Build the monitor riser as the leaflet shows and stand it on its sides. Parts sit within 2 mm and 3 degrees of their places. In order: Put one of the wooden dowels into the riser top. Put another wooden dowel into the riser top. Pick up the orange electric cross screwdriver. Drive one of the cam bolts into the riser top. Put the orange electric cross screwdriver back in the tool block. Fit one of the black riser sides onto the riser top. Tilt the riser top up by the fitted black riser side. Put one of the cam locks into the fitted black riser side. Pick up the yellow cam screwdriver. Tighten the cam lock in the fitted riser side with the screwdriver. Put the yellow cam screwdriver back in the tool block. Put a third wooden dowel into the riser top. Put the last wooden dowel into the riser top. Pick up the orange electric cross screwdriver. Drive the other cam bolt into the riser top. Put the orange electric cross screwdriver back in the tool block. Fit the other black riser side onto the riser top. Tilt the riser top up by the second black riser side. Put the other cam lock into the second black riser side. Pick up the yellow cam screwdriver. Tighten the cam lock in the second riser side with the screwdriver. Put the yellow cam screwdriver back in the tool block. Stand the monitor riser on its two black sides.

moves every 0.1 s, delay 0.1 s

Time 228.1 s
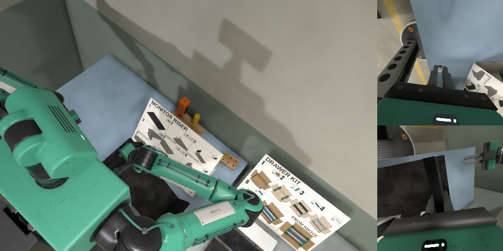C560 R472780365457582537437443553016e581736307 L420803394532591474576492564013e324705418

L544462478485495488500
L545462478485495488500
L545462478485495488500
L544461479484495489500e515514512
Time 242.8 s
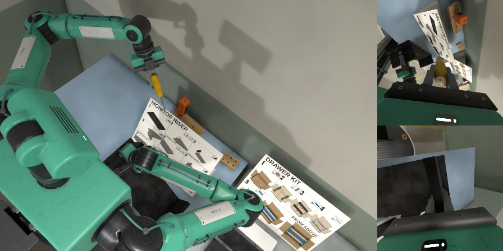C560 R473780365456582537437443553016e581737308 L495720415536589471590476537027e386703450

L446506485485489495500e425511484
L448512484486490496500e426509478
L451518485486490496500e427506471
L453523486486491497500
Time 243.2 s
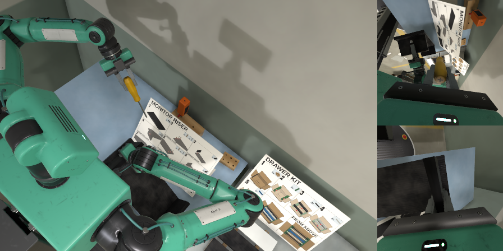C560 R472780365456582537437443553016e581737307 L473723409548578461580479555027e354706440

L455528487486492497500
L458531487487492498500
L459533487488492498500
L460533488488493498500
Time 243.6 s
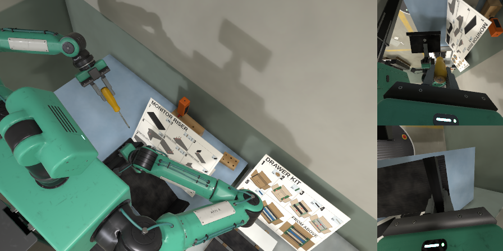C560 R472780365456582536437443553016e581737307 L456734404556568453573486567027e333703426

L461533488488494498500
L469533486489495499500
L480533483491496499500
L498528481494498500500
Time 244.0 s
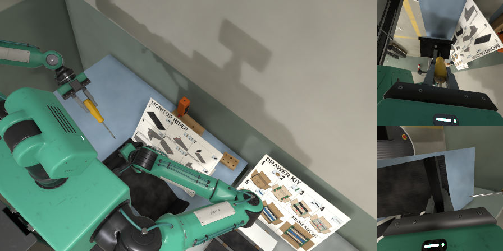C560 R472780365456582537437443552016e581736307 L439750398564557448565497576027e317692409

L511521481498499500500
L512511487
hold
L500498497
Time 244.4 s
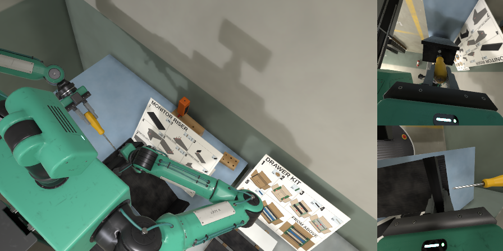C560 R473780365457582537437443553016e581737307 L442758392565554447564499577027e320696413

hold
hold
hold
L501500499
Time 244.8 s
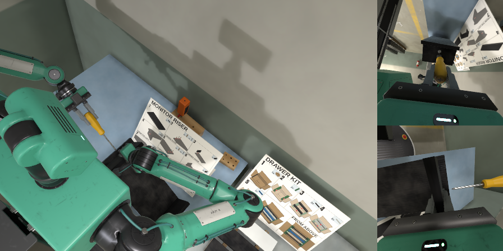C560 R472780365456582537437443553016e581737307 L442758392565555447564499577027e320696413

L502500499
hold
hold
hold
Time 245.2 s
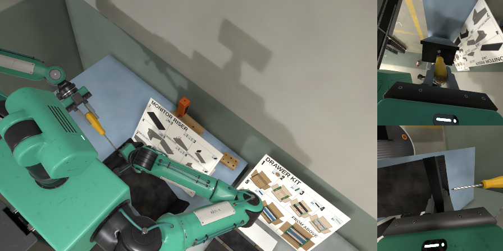C560 R472780365456582537437443553016e581737307 L442758392565555447564499577027e320696413

hold
hold
hold
hold
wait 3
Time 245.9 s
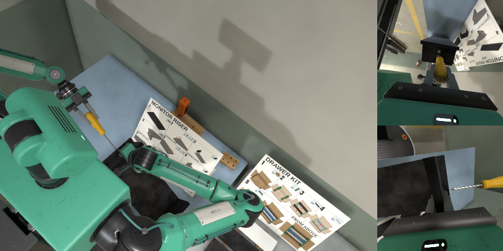C560 R472780365456582537437443553016e581737307 L442758392565555447564499577027e320696413

hold
hold
hold
hold
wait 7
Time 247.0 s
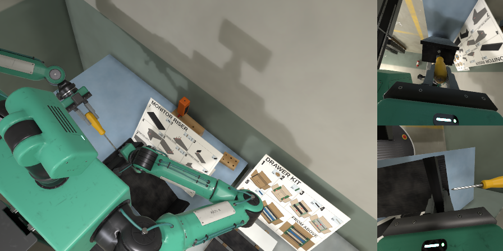C560 R472780365456582536437443553016e581737307 L442758392565555447564499577027e320696413

hold
hold
hold
hold
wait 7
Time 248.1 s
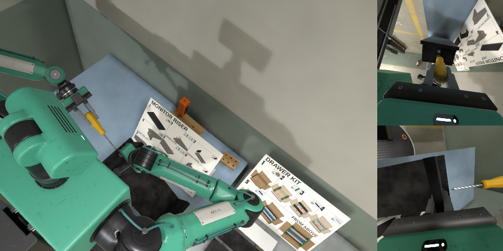C560 R473780365456582537437443553016e581737307 L442758392565555447564499577027e320696413

hold
hold
hold
hold
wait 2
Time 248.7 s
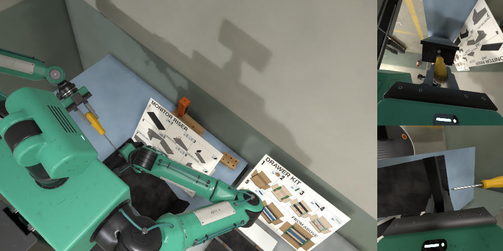C560 R472780365456582537437443553016e581737307 L442758392565555447564499577027e320696413

hold
hold
hold
hold
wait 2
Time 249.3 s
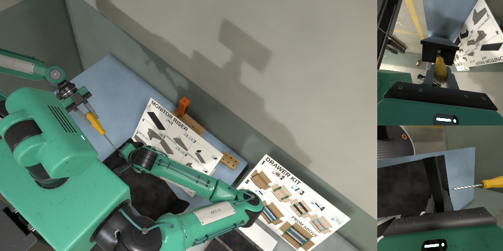C560 R472780365456582536437443553016e581737307 L442758392565555447564499577027e320696413

hold
hold
hold
hold
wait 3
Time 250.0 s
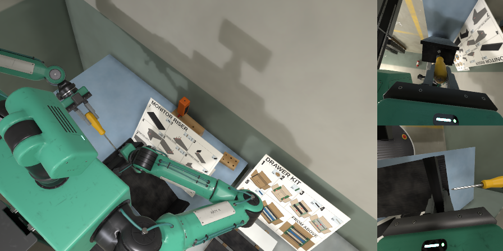C560 R472780365456582537437443553016e581737307 L442758392565555447564499577027e320696413

hold
hold
hold
hold
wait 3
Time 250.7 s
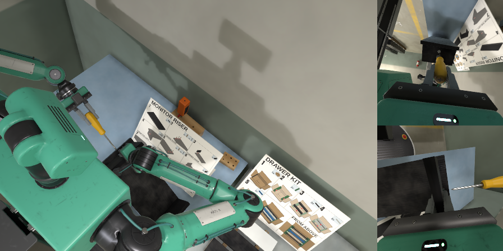C560 R472780365456582537437443553016e581737307 L442758392565555447564499577027e320696413

hold
hold
hold
hold
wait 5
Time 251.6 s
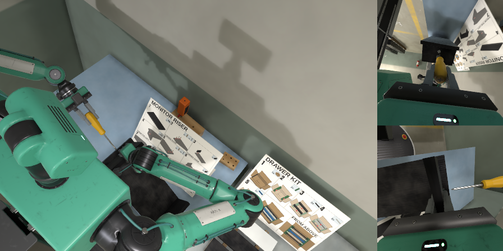C560 R472780365456582536437443553016e581737307 L442758392565555447564499577027e320696413

hold
hold
hold
hold
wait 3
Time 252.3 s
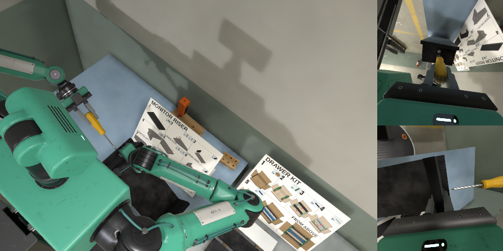C560 R472780365456582537437443553016e581737307 L442758392565555447564499577027e320696413

hold
hold
hold
hold
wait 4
